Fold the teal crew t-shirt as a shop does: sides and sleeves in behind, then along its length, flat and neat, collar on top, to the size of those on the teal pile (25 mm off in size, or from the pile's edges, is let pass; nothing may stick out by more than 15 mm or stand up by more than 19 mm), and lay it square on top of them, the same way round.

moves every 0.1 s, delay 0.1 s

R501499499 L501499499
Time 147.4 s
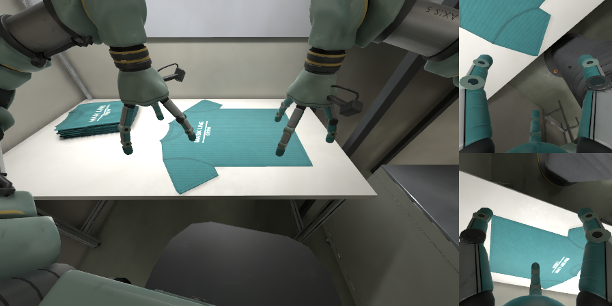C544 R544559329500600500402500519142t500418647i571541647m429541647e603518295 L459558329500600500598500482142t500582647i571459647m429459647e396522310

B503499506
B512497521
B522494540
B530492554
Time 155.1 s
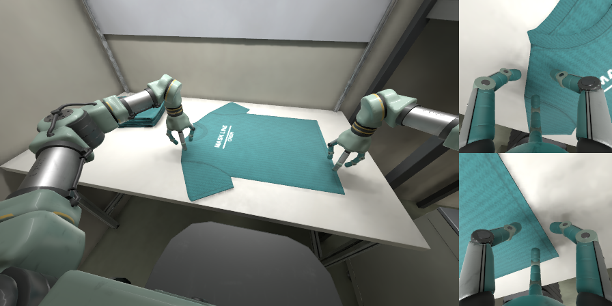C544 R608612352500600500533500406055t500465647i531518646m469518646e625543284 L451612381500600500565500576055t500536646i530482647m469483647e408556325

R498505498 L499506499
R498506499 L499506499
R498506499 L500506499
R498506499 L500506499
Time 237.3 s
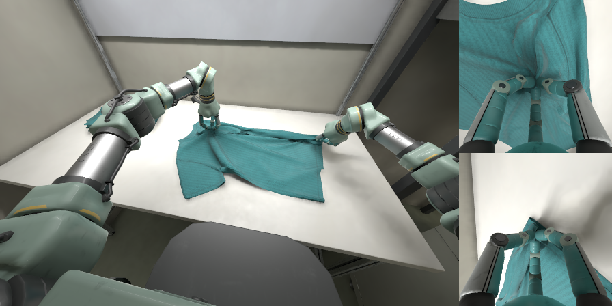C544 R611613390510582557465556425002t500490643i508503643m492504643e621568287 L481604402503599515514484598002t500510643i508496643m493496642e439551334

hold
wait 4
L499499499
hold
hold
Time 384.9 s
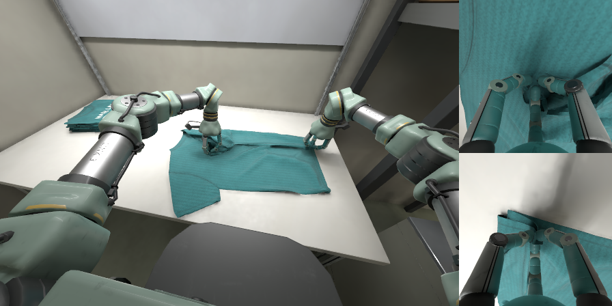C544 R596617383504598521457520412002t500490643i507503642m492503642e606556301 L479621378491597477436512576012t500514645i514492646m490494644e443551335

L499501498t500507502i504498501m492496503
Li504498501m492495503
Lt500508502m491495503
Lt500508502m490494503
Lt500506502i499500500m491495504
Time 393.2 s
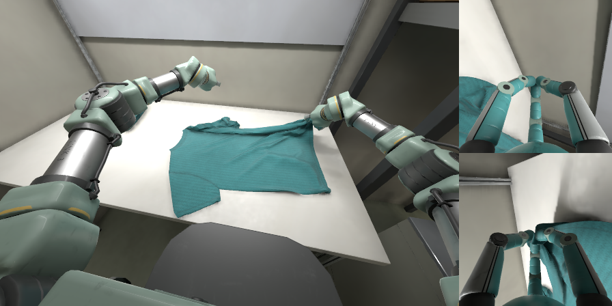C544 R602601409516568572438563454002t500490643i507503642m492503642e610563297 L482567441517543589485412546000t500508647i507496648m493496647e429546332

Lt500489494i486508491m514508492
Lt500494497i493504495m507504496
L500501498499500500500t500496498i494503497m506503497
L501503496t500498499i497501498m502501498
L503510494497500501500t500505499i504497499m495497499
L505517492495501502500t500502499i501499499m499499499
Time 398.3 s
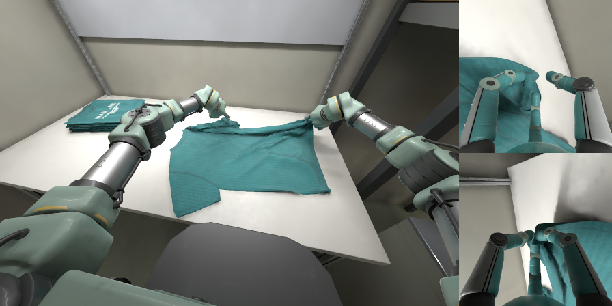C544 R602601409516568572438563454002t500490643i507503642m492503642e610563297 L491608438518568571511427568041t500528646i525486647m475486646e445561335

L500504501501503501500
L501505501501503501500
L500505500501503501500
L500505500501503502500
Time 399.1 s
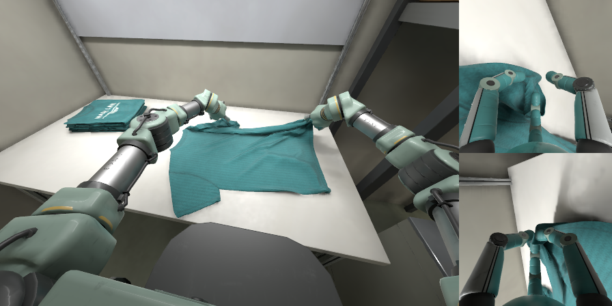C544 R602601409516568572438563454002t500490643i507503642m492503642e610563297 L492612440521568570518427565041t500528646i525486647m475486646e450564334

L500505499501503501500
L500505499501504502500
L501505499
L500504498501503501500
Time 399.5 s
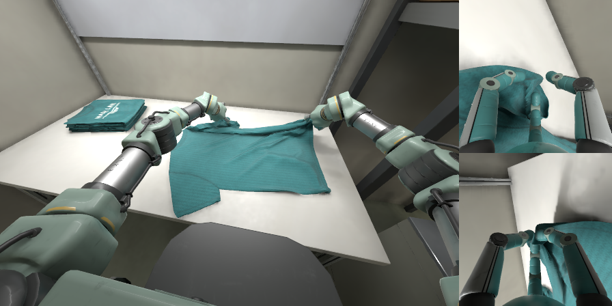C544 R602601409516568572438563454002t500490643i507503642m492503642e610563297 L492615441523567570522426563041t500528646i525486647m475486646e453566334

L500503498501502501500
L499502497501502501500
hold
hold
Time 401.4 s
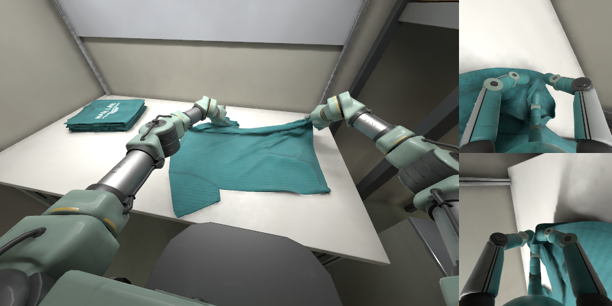C544 R602601409516568572438563454002t500490643i507503642m492503642e610563297 L492618441524567570525426562023t500521644i516491644m483491644e453568334

L499499495t500495499i493504498m507504498
L499500495t500501502i503498503m497498503
Lt500495498i494503497m506503498
L498500495t500487495i485509492m515509492
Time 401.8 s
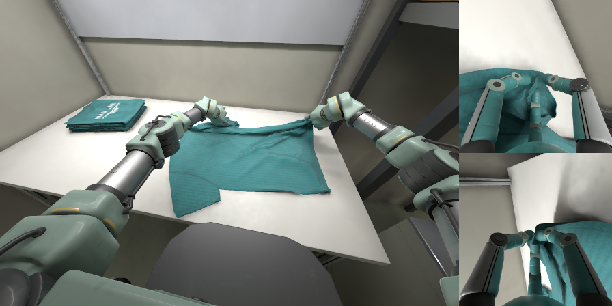C544 R602601409516568572438563454002t500490643i507503642m492503642e610563297 L492619441524567570525426562022t500521645i516491645m484491645e453568334

Lt500484492i480511488m520511488
L499499496t500491496i489506494m511506494
L499499496t500499500i496501499m505500499
L500500496t500502502i499499501m501498501
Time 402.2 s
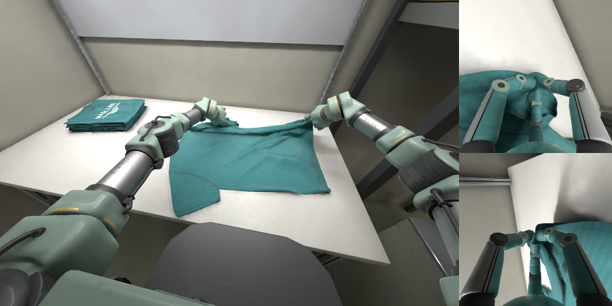C544 R602601409516568572438563454002t500490643i507503642m492503642e610563297 L492619441524567570525426562004t500512642i508497641m491497641e453569334

Lt500503502i501498502m499497502
Lt500503502i502498502m498497502
L499499496t500503502i503498502m498497502
L499500496t500503502i503498502m498498502
Li503498502m498498502
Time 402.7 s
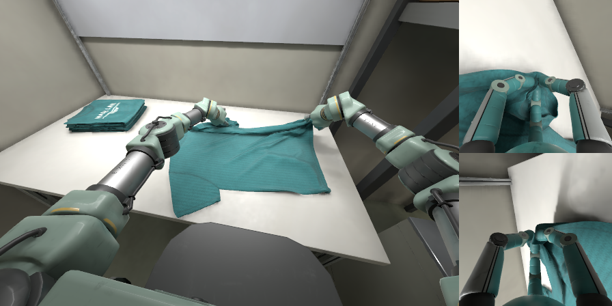C544 R602601409516568572438563454002t500490643i507503642m492503642e610563297 L492620441524567570525426562012t500516645i511494644m489494644e453569334

Lt500506502i508495503m491494503
L499498496t500505501m490493503
Lm490493503
Lm492493502
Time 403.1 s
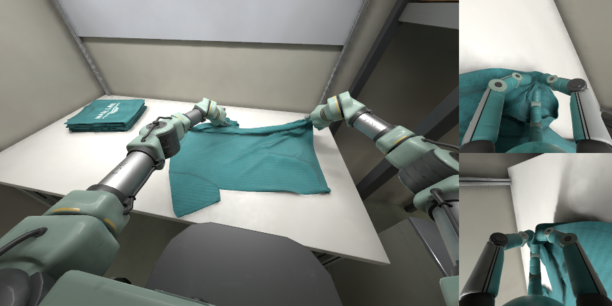C544 R602601409516568572438563454002t500490643i507503642m492503642e610563297 L492620441524567570525426562025t500521647i517490646m482491646e453569334

Li503498500m493494501
Lm494494501
hold
Li502498501m496494502
Lm497494502
hold
Lm498494502
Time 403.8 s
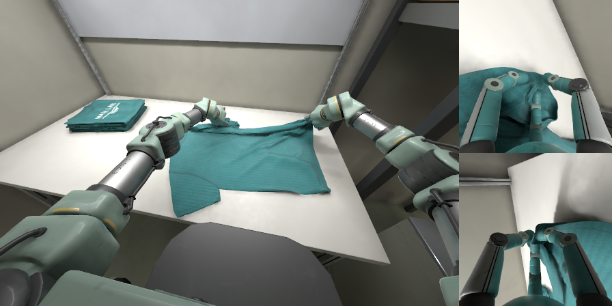C544 R602601409516568572438563454002t500490643i507503642m492503642e610563298 L492619441524567570525426562029t500521646i520489647m479489646e453569334

Lt500499500m497494502
Li499500500m501498501
L499502495t500493497i491505496m508503496
Lt500499500i498501500m503500500
L499500495t500495498i493504497m507503497
L499499496t500489496i487507494m513506494
L498499496t500499500i499500500m501498501
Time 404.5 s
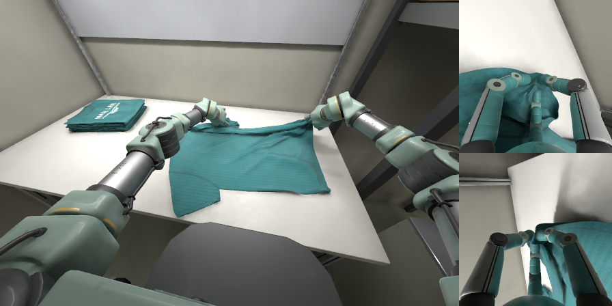C544 R602601409516568572438563454002t500490643i507503642m492503642e610563297 L492620441524567570525426562017t500517645i514492644m485493644e453569334

L498499496t500494498i493504497m507503497
L499499495t500486493i482510488m518509489
Lt500478487i474515480m526514480
L499500495t500483490i478512484m522511485
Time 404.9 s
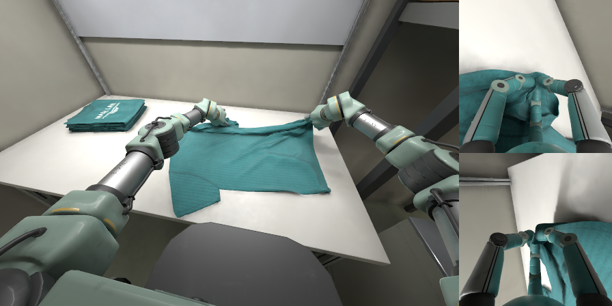C544 R602601409516568572438563454002t500490643i507503642m492503642e610563297 L492621441524567570525426562003t500510643i508496642m491497642e452569334

Lt500486492i482510487m518509488
L499500496t500489494i485509491m515507491
Lt500491496i487507493m513505493
L499500497t500493497i489506495m510504495
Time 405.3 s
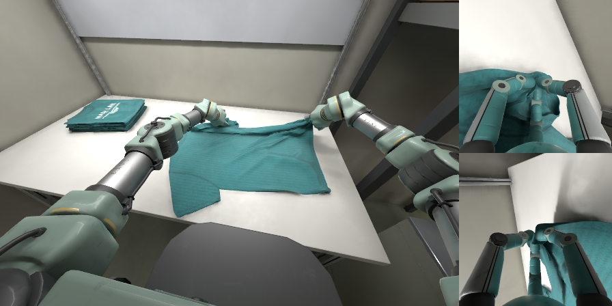C544 R602601409516568572438563454002t500490643i507503642m492503642e610563297 L492621440524567570525426562003t500510643i508496642m491497642e452569334

L499500496t500494497i491505495m509503496
Lt500496498i494503497m506501497
L499500496t500498499i497501499m504499499
Lt500499500i499500500m501498500
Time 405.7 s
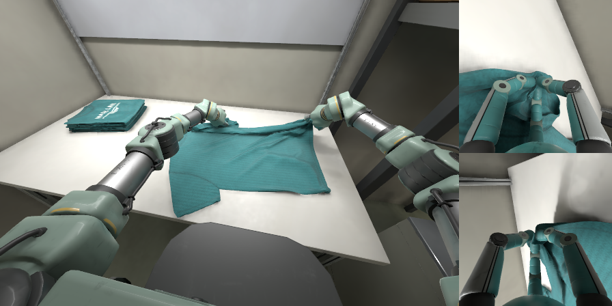C544 R602601409516568572438563454002t500490643i507503642m492503642e610563298 L492621441524567570525426562004t500511644i509496644m491497643e452570334

L499501496t500495498i494503497m506501497
Lt500491496i489506494m511504494
Lt500484491i480511486m520509487
L499501496t500480487i476513481m524511482
L499502495t500476484i471516475m528514476
Lt500475483i471516474m529514475
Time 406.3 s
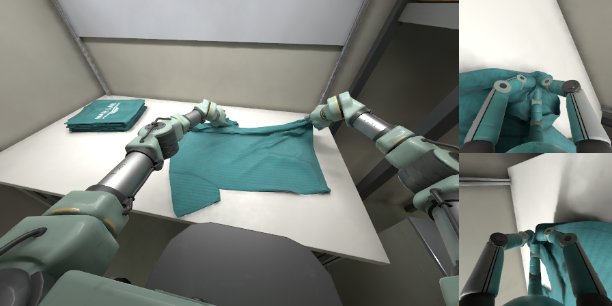C544 R602601409516568572438563454002t500490643i507503642m492503642e610563298 L492621440524567570525426562002t500510644i508496643m492498643e452570334

Li471516474
hold
L499501495
hold
hold
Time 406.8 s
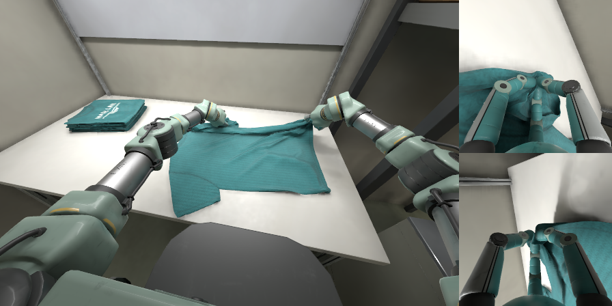C544 R602601409516568572438563454002t500490643i507503642m492503642e610563298 L492621440524567570525426562002t500510644i507497643m492498643e451570334

L499501496
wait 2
L499499496
L499497496501500500500
L499492496502499500500
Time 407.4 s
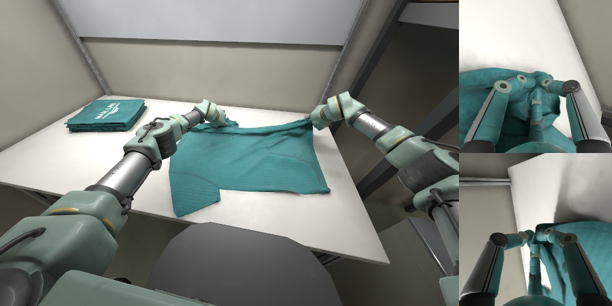C544 R602601409516568572438563454002t500490643i507503642m492503642e610563298 L492621440524567571525425562002t500510644i507496643m492498643e450570334

L498487497503499499500
L498480497504499499500t500475483
L498474497505499499500
L498469497506498498500
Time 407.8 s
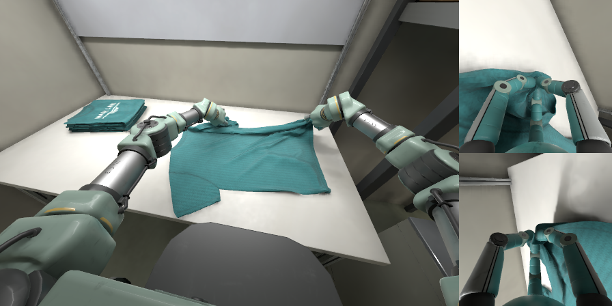C544 R602601409516568572438563454002t500490643i507503642m492503642e610563297 L492615440524563574523423559002t500509644i507496643m492498643e446567334

L497467498507498498500i471517474
L496466500507498498500
L496465501507498498500
L496465502506498498500
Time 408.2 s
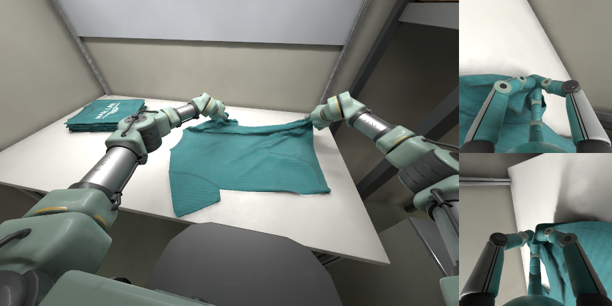C544 R602601409516568572438563454002t500490643i507503642m492503642e610563297 L491605441523557579520418554002t500509644i507496643m492498643e440563334

L495465502506498498500
L495464503507498498500
L494464504507498498500
L494465505507498498500
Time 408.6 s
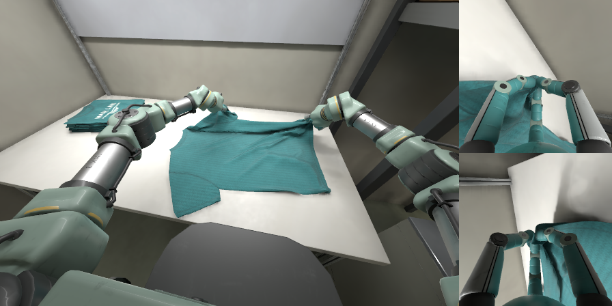C544 R602601409516568572438563454002t500490643i507503642m492503642e610563297 L489594442522551583517414548002t500509644i507496643m492498643e437559334

L495467505506498498500
L495473504505498498500
L496477503504498499500
L496483502
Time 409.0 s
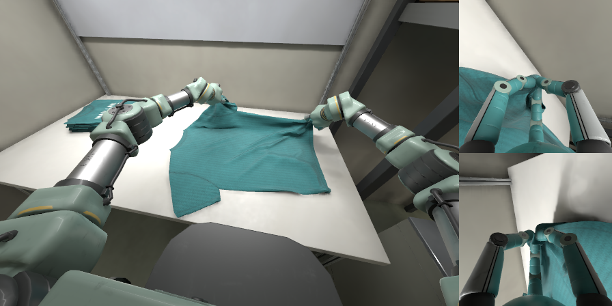C544 R602601409516568572438563454002t500490643i507503642m492503642e610563297 L488585444522545586514411543002t500509644i507496643m492498643e436556334

L497488501502499500500
Lm530515474
hold
hold
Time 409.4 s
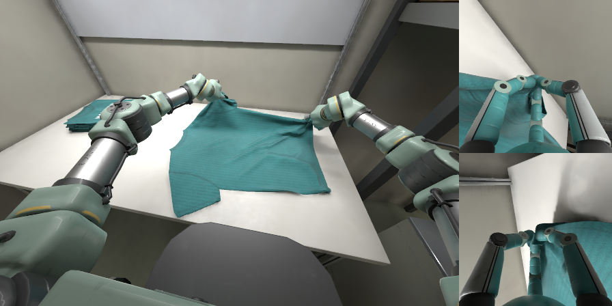C544 R602601409516568572438563454002t500490643i507503642m492503642e610563297 L487582445521544587514410542002t500509644i507496643m492498643e436555334

hold
hold
hold
L500499497
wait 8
L499499496
R499499498500501501500 L499499495499500499500
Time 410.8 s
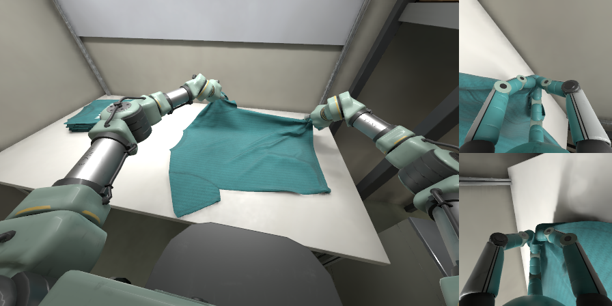C544 R602601409516568572438563454002t500490643i507503642m492503642e610563297 L487582445521544587514410542002t500509644i507496643m492498643e436555334

R499500497499501501500 L498499491498499500500
R499502496 L498499488497498500500
R500503495498500500500 L497500484495498501500
R500504494498500500500 L497501481494497502500
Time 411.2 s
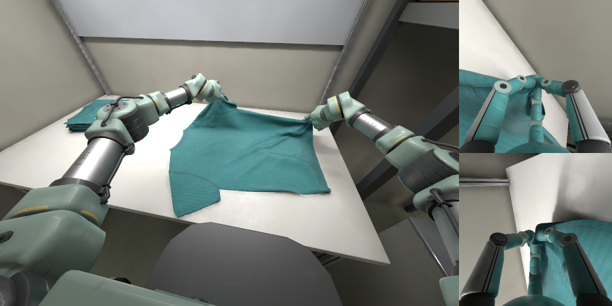C544 R602602408516569571437562453002t500490643i507503642m492503642e610563297 L486583442519547586513412545002t500509644i507496643m492498643e433554333

R500504492497500500500 L496502477492497502500
R499505491497500501500 L495503474491497502500
R499505489496500501500 L494505471491497501500
R498504488496500501500 L494507470491498500500
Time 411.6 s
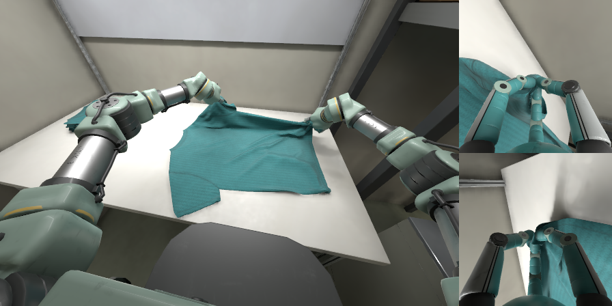C544 R602604406515572568436560451002t500490643i507503642m492503642e611564297 L485584434516555582514416553002t500509644i507496643m492498643e429551332

R498504487495500501500 L493509470491498499500
R498503486495500501500 L494512470491498499500e487494496
R498503485494500502500 L494513470491498499500e489496497
R498502484494500502500 L494514470492499500500
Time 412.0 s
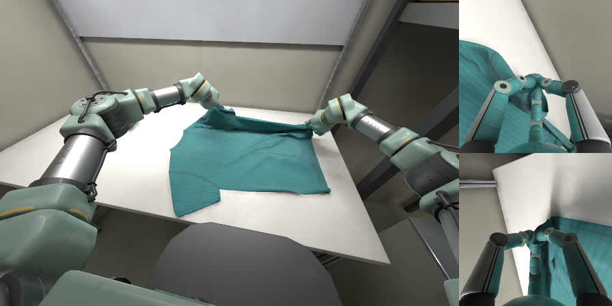C544 R601606401514576564436556448002t500490643i507503642m492503642e613563295 L483588425514563577511422561002t500509644i507496643m492498643e423549331

R498502484494500502500 L494515471492499500500
R497503484494500501500 L494517472492499500500
R497503484494500501500 L494517472492498500500
R497504484494500501500 L494518472492498500500
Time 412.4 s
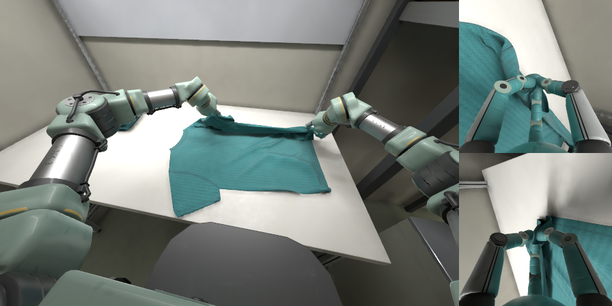C544 R600607396513581558435551444002t500490643i507503642m492503642e614561294 L481594414513570570510428569002t500509644i507496643m492498643e418549329

R498504485494500501500 L494517473493498500500
R498505485494500501500 L495517474493499500500
R498506486494500501500 L495518474493499500500
R497507486494500502500 L495519474493499500500
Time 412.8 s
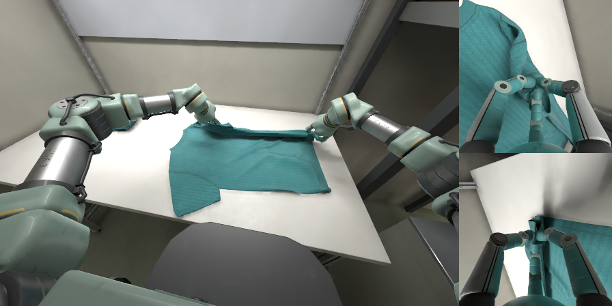C544 R600609392512584553434547441002t500490643i507503642m492503642e616561293 L479600407512575566509433574002t500509644i507496643m492498643e414550328

R497507486494500502500 L495519474493498500500
R498508486494500502500 L494519475493498500500
R498508486495500501500 L495519476493498500500
R498508487495500501500 L495519478494499500500
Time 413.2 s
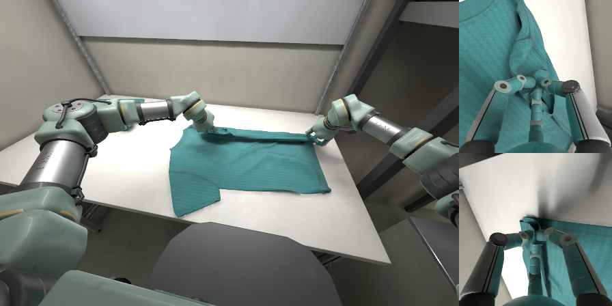C544 R599612387510588547433541438002t500490643i507503642m492503642e617561292 L478607399511579560507439579002t500509644i507496643m492498643e411552327

R498508489496500501500 L496517480494499500500
R498507490496500501500 L496515483495499500500
R499505492497500501500 L497511486
R499504493497500500500 L498509489497500500500
